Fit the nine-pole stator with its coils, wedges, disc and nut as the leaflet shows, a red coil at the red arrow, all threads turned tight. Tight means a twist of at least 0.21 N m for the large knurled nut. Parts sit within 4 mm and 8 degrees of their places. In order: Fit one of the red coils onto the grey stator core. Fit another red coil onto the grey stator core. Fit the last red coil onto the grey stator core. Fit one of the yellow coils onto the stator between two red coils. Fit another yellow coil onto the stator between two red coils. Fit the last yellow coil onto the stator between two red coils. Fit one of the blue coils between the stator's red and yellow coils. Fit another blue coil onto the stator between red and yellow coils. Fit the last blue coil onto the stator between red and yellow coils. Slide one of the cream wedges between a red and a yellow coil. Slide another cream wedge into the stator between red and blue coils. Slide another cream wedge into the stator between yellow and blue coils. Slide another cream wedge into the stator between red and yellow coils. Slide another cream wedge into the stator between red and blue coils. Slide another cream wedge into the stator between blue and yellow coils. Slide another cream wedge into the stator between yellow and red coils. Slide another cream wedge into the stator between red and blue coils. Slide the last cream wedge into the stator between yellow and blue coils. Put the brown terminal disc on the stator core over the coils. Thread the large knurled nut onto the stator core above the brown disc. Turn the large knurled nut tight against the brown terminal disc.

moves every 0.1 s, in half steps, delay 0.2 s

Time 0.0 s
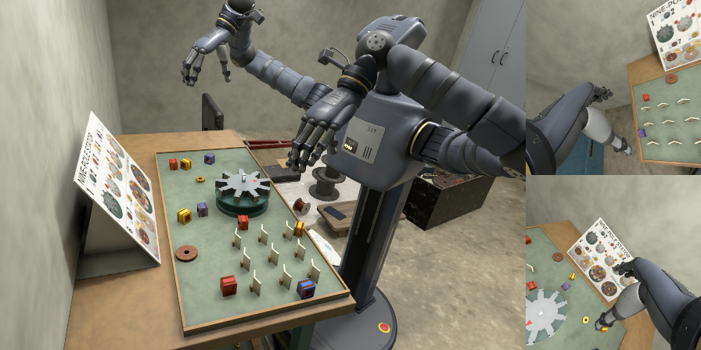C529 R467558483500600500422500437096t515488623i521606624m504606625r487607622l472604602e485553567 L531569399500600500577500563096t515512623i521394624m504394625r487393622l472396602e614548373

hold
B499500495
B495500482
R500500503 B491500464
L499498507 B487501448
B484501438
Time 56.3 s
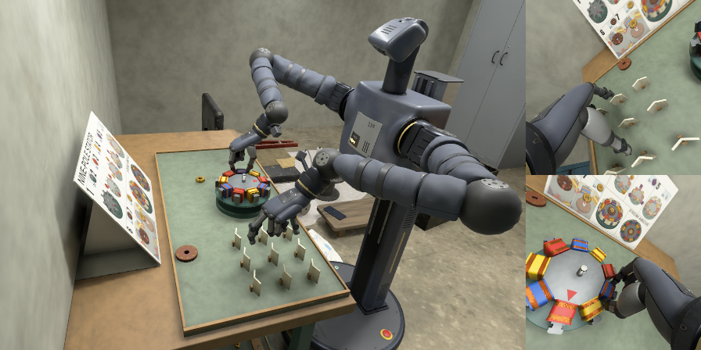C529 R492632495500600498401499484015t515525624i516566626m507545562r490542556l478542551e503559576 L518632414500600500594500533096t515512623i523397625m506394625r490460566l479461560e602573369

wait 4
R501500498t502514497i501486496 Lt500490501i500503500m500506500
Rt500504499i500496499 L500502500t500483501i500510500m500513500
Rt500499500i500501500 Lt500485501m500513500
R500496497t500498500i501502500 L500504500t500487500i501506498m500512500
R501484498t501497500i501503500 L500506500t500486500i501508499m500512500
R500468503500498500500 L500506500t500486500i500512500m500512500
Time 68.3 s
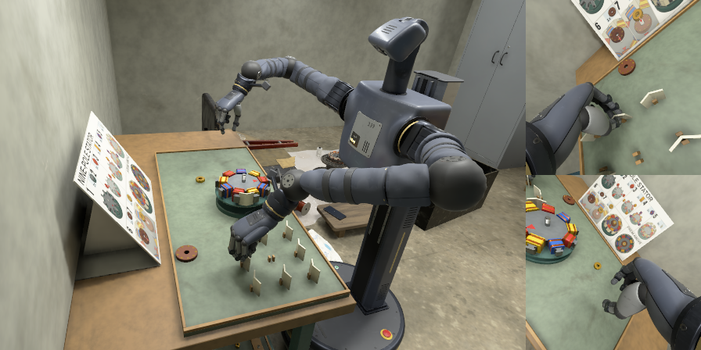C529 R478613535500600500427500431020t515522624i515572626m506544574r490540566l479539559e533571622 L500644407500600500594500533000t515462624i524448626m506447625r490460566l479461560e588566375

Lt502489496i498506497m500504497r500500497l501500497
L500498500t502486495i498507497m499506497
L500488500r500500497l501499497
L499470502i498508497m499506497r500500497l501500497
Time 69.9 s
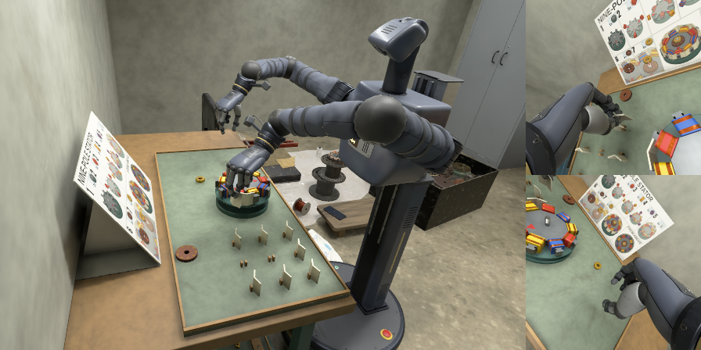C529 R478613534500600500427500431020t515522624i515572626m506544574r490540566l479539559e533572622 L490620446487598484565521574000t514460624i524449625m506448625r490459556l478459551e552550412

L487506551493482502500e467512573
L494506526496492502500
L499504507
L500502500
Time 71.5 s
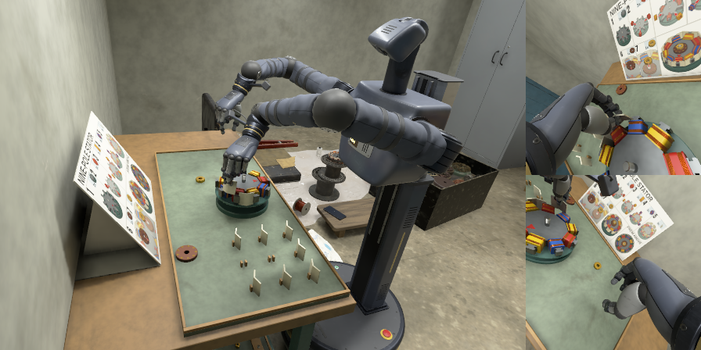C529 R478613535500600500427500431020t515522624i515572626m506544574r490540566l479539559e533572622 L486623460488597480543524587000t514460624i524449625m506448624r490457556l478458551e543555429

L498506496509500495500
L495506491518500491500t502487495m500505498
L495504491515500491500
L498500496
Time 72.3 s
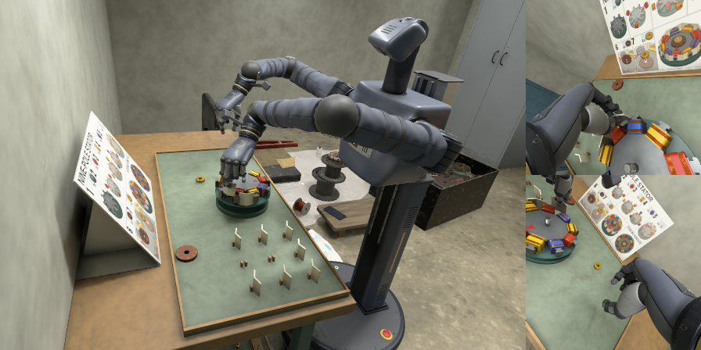C529 R478613535500600500427500431020t515522624i515572626m506544574r490540566l479539559e533572622 L485624460493599489544513589000t514459624i524449625m506447625r490457556l478458551e544557424

L496520492512498494500
L497522495509500495500
L498520499
L500516500
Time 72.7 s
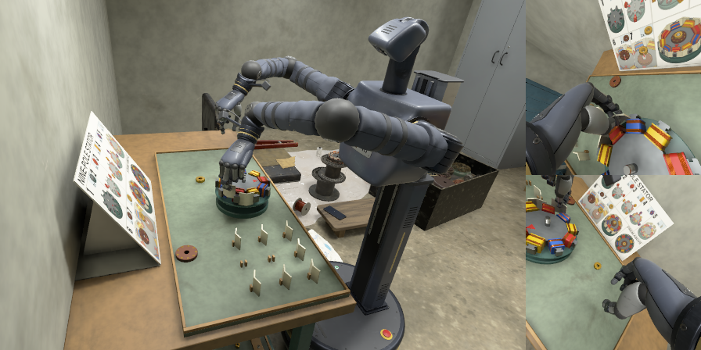C529 R478613534500600500427500431020t515522624i515572626m506544574r490540566l479539559e533572622 L485628459497600496544505590000t514459624i524449625m506447625r490457556l478458551e544560421

L500512500
L500506500
hold
hold
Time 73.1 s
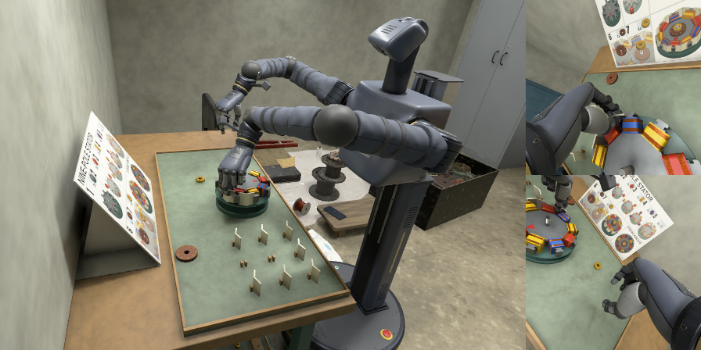C529 R478613535500600500427500431020t515522624i515572626m506544574r490540566l479539559e533572622 L485631459497600498544503590000t514459624i524449625m506447625r490457556l478458551e544562421

L500502500t502491497i498506498m500504498
Lt501497499i499502499m500501499
Lt500501500i500499500m500499500
Lt500502500i500498500m500498500
L500492500t500503500i500497500m500497500
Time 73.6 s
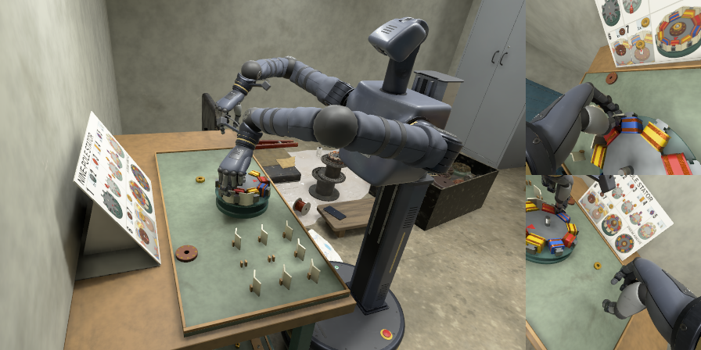C529 R478613535500600500427500431020t515522624i515572626m506544574r490540566l479539559e533572622 L485631459497600497544503590000t514460624i523448626m506447625r490457556l478458551e544562421

L501480498t500504500i500496500m500496500e506482499
L505470491500506500500t501507500i500491500m500493500r500502504l500501504
L508466478500516500500t501505500r500501504l500501503
L512476453501532498500r500502507l501502506
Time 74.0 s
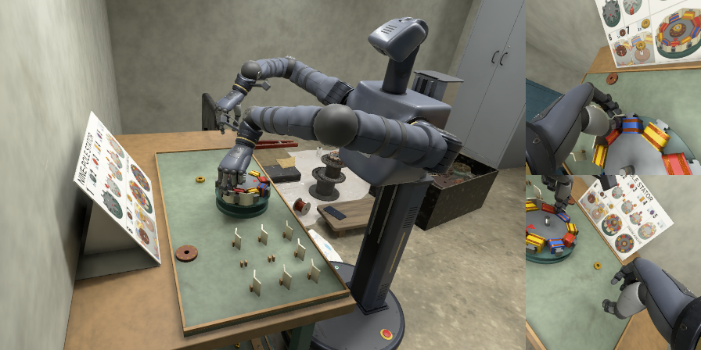C529 R478613535500600500427500431020t515522624i515572626m506544574r490540566l479539559e533572622 L485628458497600497544504590006t514464624i524444626m506443625r490457556l478459551e545559420

L518492430503546497500l500500503
L525510415503556497500r500500503l500500503e572496394
L529524410501560498500r500500502l500500502
L528544414501560498500r500500502
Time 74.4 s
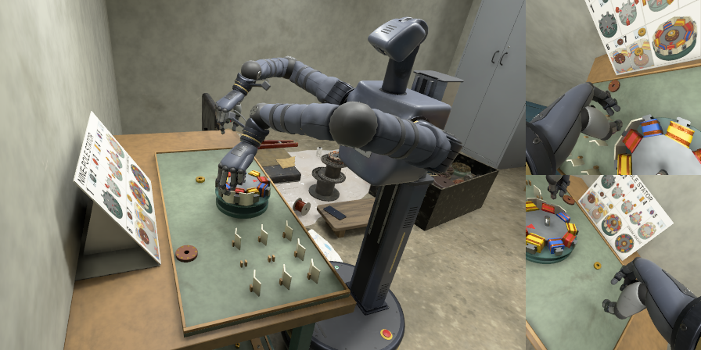C529 R478613535500600500427500431020t515522624i515572626m506544574r490540566l479539559e533572622 L487625447498600499567502574015t515468624i523438626m506438625r490460563l478460557e556556402

L524560422501556498500
L516552441500540497500r500500501l501500501
L510534462500524500500r500500501
L505516484500512500500
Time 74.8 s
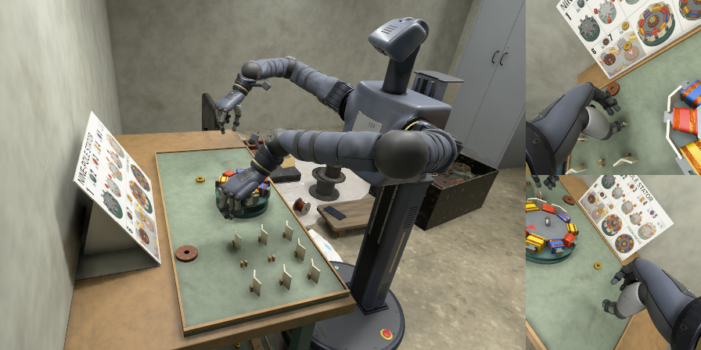C529 R478613534500600500427500431020t515522624i515572626m506544574r490540566l479539559e533572622 L493635429500600500592500540016t515468624i523437626m506438625r490460565l478460558e572563384

L503506497l500501501
hold
hold
L500514497t500497501i500505500m500503501e495502503
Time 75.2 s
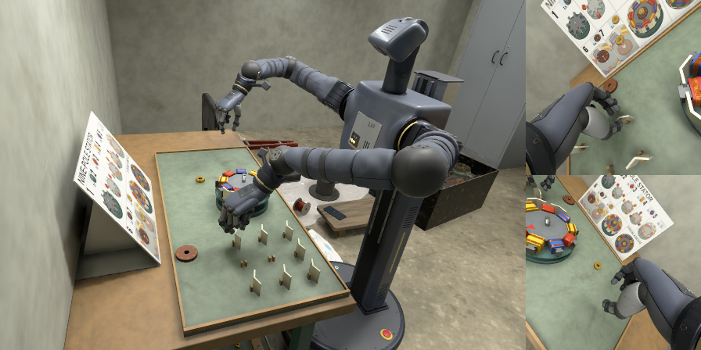C529 R478613535500600500427500431020t515522624i515572626m506544574r490540566l479539559e533572622 L494638426500600500595500533016t515468624i523437626m506438625r490460566l479461560e574565382

L500528497i500506500m500504501e493508502
L500528500t500496500i500506500m500505500
L500518500t500494500i500506500m500506500
L500508500t500494500i500506500m500506500
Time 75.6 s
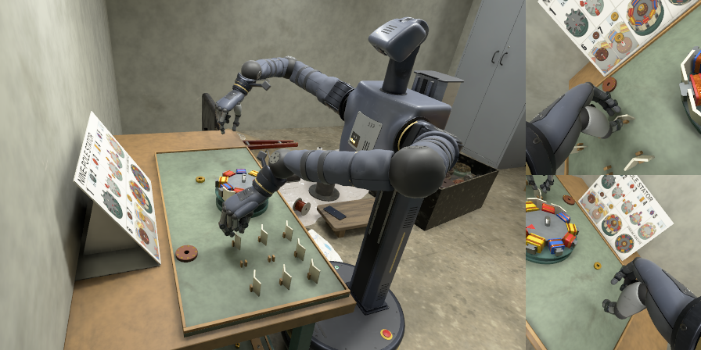C529 R478613535500600500427500431020t515522624i515572626m506544574r490540566l479539559e533571622 L494642426500600500594500533009t515466625i524442626m506441626r490460566l478461560e573566382

Lt500495500i500505500m500506500
Lt500498499i500503499m500502499
Lt501492497i499505498m500503498r500500499l501499499
Lt501487495i498506497m500505497r500500497l501500497
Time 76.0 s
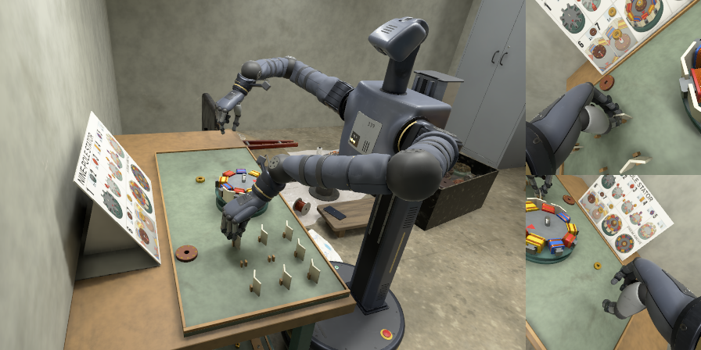C529 R478613535500600500427500431020t515522624i515572626m506544574r490540566l479539559e533571622 L494643426500600500594500533000t515461625i524447626m506447626r490460566l478461560e573567382

L500498500t502484494i498507497m500506496l501500497
L500486500t502486495r500500497l501500497
L500470503i498508497m499506497r500500497l501500497
L497444513499500502500
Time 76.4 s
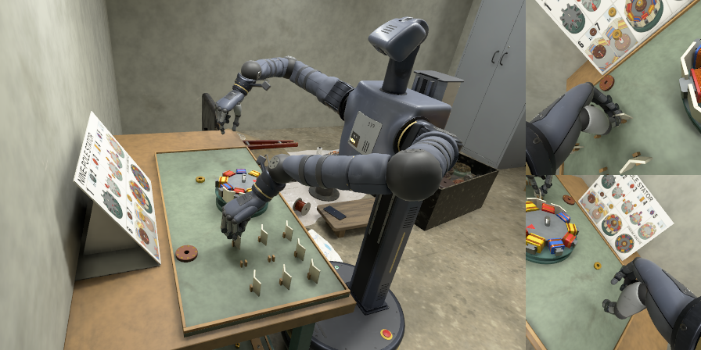C529 R478613535500600500427500431020t515522624i515572626m506544574r490540566l479539559e533571622 L494643426500600500594500533000t515460624i524448626m507448625r490460563l479461557e573567382

L490420528498500506500r500500497l500500498e496460515
L481410556497500510500e479448532
L472414583494500513500r500499497l500499498
L465434600493500515500
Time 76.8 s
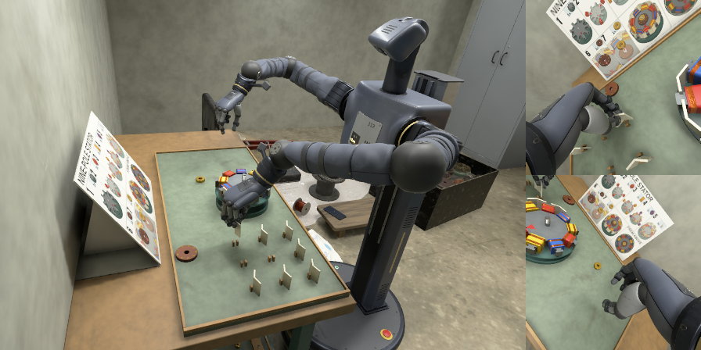C529 R478613534500600500427500431020t515522624i515572626m506544574r490540566l479539559e533572622 L492630430497600499594503533000t515460624i524448626m506448625r490460560l479461554e572559385

L460460607493500518500e434476573
L460482607495500519500r500499498l500499499e430486580
L463496604495500519500e434496583
L469508590495500516500
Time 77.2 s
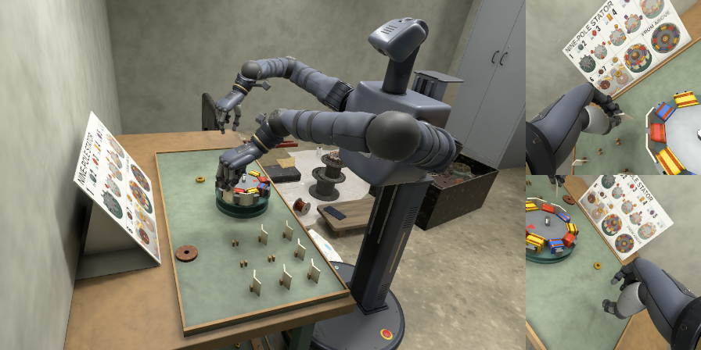C529 R478613535500600500427500431020t515522624i515572626m506544574r490540566l479539559e533572622 L484617452485599494593516533000t515460624i524448626m506448625r490459558l479460552e559553401

L476516571496500512500r499499499l500499499
L487518541
L495518516499500504500
L499512502
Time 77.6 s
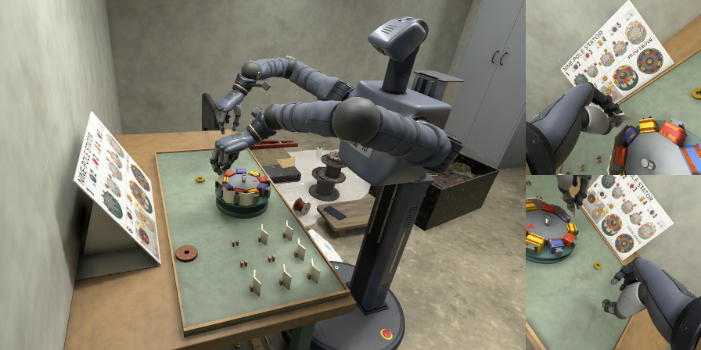C529 R478613535500600500427500431020t515522624i515572626m506544574r490540566l479539559e533571622 L478619470475596491591527532000t515460624i524448626m506448625r490458556l478459551e549555414

hold
hold
hold
L500504500504498498500
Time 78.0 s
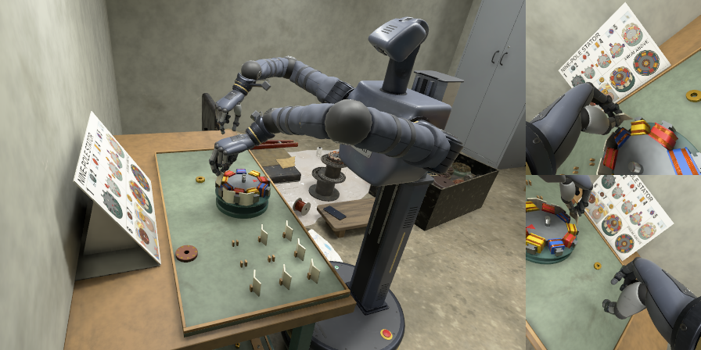C529 R478613534500600500427500431020t515522624i515572626m506544574r490540566l479539559e533571622 L477621470474596490590528532000t515460624i524448626m506448625r490458556l478458551e548556415

L501508498507498495500
L501508498505498497500
L500508500
hold
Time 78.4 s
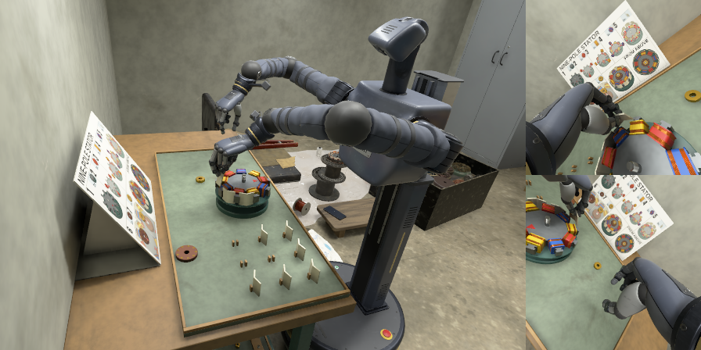C529 R478613535500600500427500431020t515522624i515572626m506544574r490540566l479539559e533571622 L477622470476597493591525534000t515460624i524448626m506448625r490458556l478458551e548558414

hold
L503502500
L503504500500500497500
L495506496504500488500
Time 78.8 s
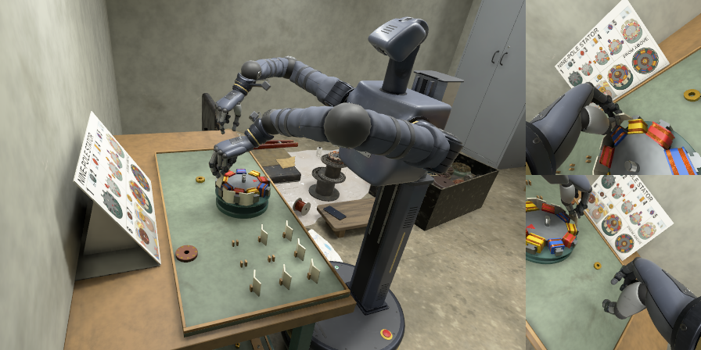C529 R478613535500600500427500431020t515522624i515572626m506544574r490540566l479539559e533571622 L477623471476597493591525534000t515460624i524448626m506448625r490458556l478458551e548558414

L490506497508500481500e500500500
L493504497506500487500
hold
hold
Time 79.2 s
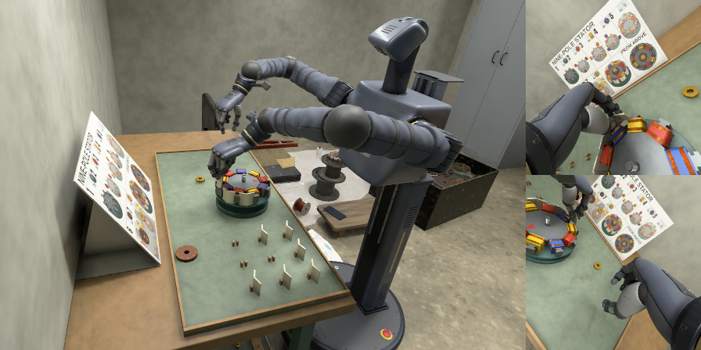C529 R478613535500600500427500431020t515522624i515572626m506544574r490540566l479539559e533571622 L476625470485599496592516535000t515460624i524448626m506448625r490458556l478458551e548558414

hold
hold
L496506499503500493500
L494512498506500487500
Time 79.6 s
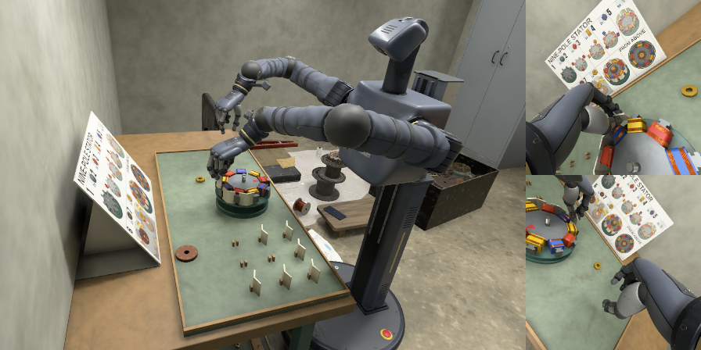C529 R478613535500600500427500431020t515522624i515572626m506544574r490540566l479539559e533571622 L476625470485599497593515535000t515460624i524448626m506448625r490458556l478458551e548558414

L494518498504500485500
L496522499503500490500
L497520500
L498516499
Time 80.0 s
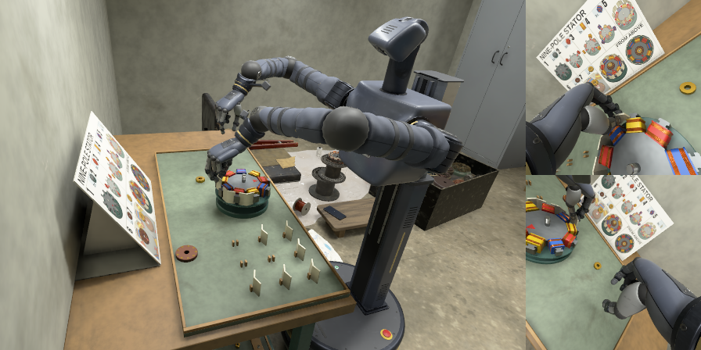C529 R478613535500600500427500431020t515522624i515572626m506544574r490540566l479539559e533571622 L476628470494600499593506535000t515460624i524448626m506448625r490458556l478458551e547561414

L501512498
hold
L500502500
hold
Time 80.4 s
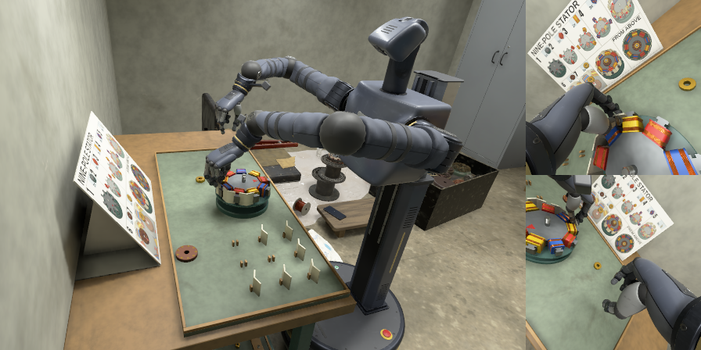C529 R478613535500600500427500431020t515522624i515572626m506544574r490540566l479539559e533571622 L476631470495600500593505535000t515460624i524448626m506448625r490458556l478458551e547563414

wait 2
Lt501493498i499504499m500503499
L500502500t499500500i500501500m500501500
Lt500502500i500499500m500499500
Lt500503500i500496500m500497500
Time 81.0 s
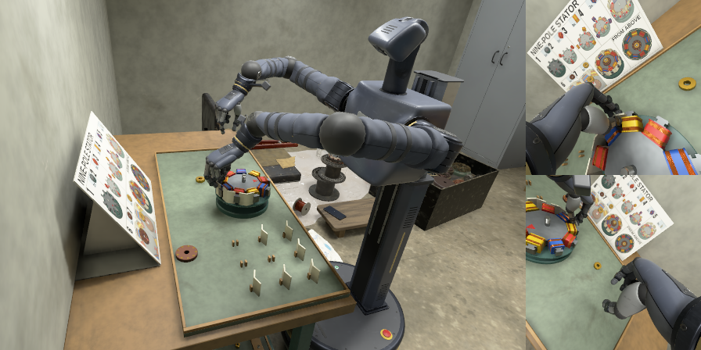C529 R478613535500600500427500431020t515522624i515572626m506544574r490540566l479539559e533571622 L475631470495600500593505535000t515460624i524448626m506447625r490458556l478458551e546563414

L500492500t500503500i501493501m500496500
L501480498t500507500i500490500m500492500r500501502l500501501
L509468492t500505500i500493499m500493500r501503503l501503503e512476492
L521466481t500504500r500501506l500501504
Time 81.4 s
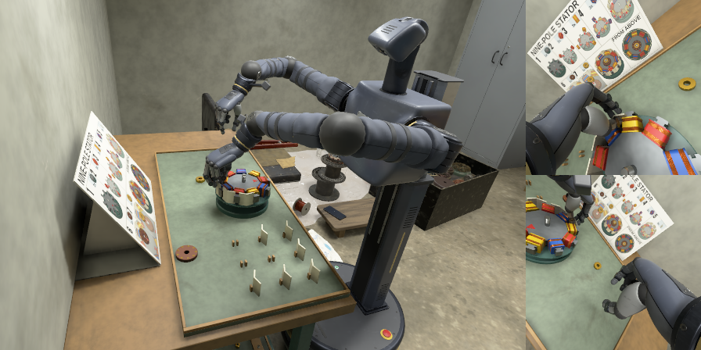C529 R478613535500600500427500431020t515522624i515572626m506544574r490540566l479539559e533571622 L475629470495600500593505535008t515465624i524441626m506443625r490458556l478458551e547562414

L537476460500500497500r500500504l500501503
L555490441r500500503l500499504
L570498426500502497500r500500502e560488422
L578502419501502496500r500500502e571490418
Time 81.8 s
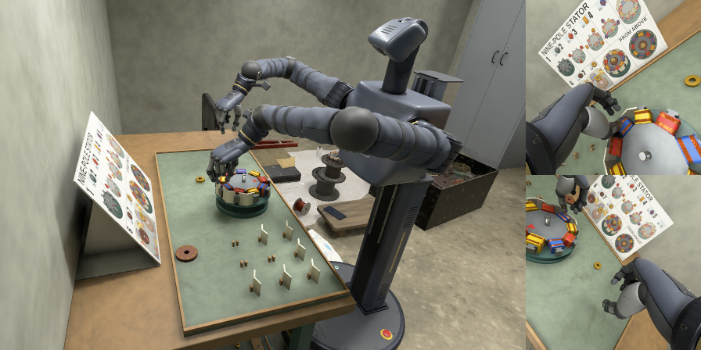C529 R478613535500600500427500431020t515522624i515572626m506544574r490540566l479539559e533572622 L483624462496600500594504535016t515468624i524437625m506438625r490460562l478460556e553558405

L579510417r500500502l500500501e574498424
L577526421499502494500r500500502e576508428
L574546424r500500502
L568560431r500500502l501501501
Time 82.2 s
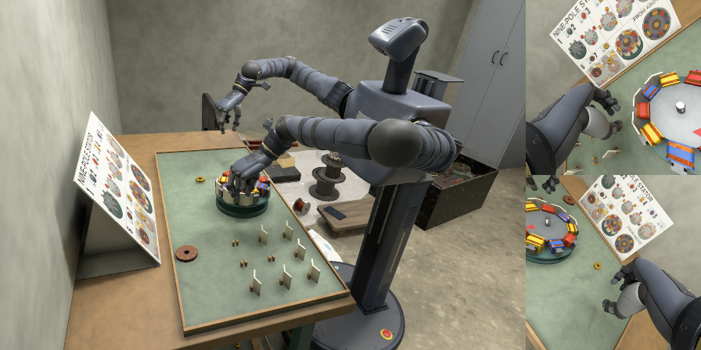C529 R478613535500600500427500431020t515522624i515572626m506544574r490540566l479539559e533572622 L500627444498600500594502534016t515469624i524437625m506438625r490460564l478460558e569557388

L550552450500500497500
L531534468
L514516486l500500501
hold
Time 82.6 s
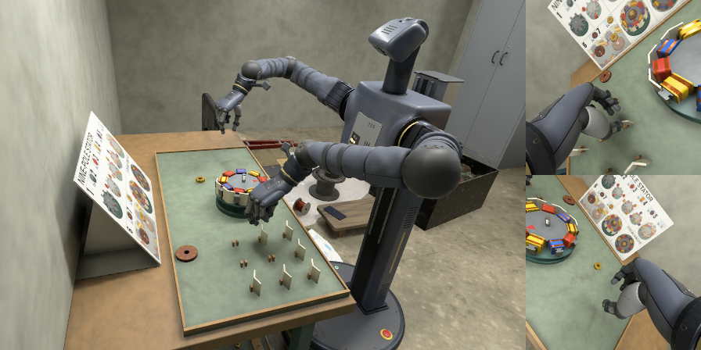C529 R478613534500600500427500431020t515522624i515572626m506544574r490540566l479539559e533572622 L511637433499600500594501533016t515469624i524437625m506438625r490460566l479461559e580564379

hold
hold
L500514497t500496500i500504500m500504500
L500528497500502500500t500495500m500505500
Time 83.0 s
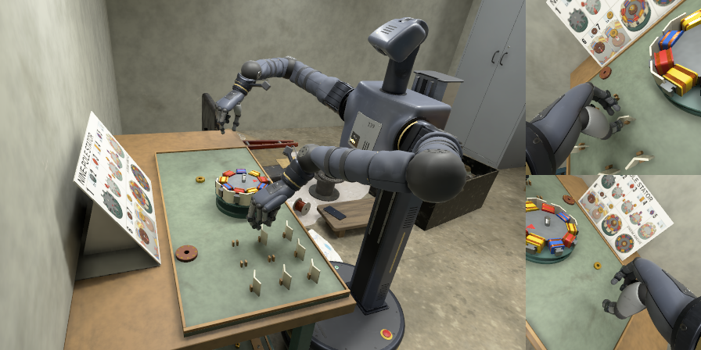C529 R478613535500600500427500431020t515522624i515572626m506544574r490540566l479539559e533572622 L511638432500600500594500533016t515469624i524437625m506438625r490460566l478461560e581565378

L500528500t500495500i500505500m500505500e493508502
L500520500t500495500i499505500m500505500
Lt500495500i499505500m500505500
Lt500495500i500505500m500505500
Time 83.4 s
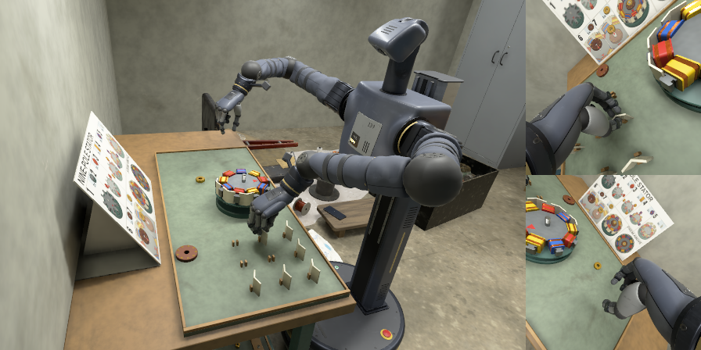C529 R478613534500600500427500431020t515522624i515572626m506544574r490540566l479539559e533572622 L511643432500600500595500533005t515463624i524443625m506444625r490460566l478461560e580567378

Lt500495500i500505500m500504500
Lt501495498i500501499m500502498r500500499l501500499
Lt501490496i499503498m499504497r500500497l501500498
L500498500t502486494i498505497m499506496l501500497
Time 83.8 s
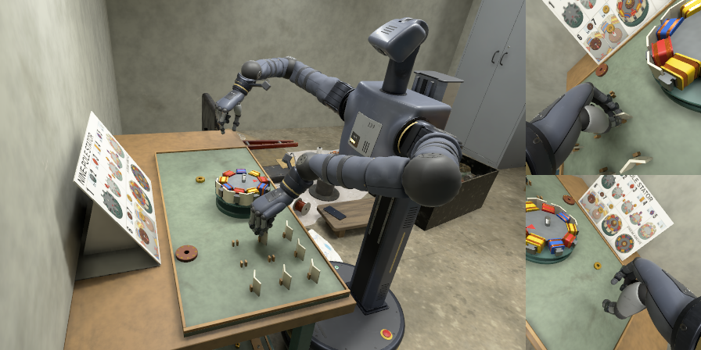C529 R478613535500600500427500431020t515522624i515572626m506544574r490540566l479539559e533572622 L511643432500600500595500533000t515460625i524447626m506447626r490460566l479461560e580567378

L500488500r500500497
L500472500i498507497m500507496r500500497l500500498
L498446506500502500500m500507497r500500497l500500498
L492422514499506502500r500500497l500500498
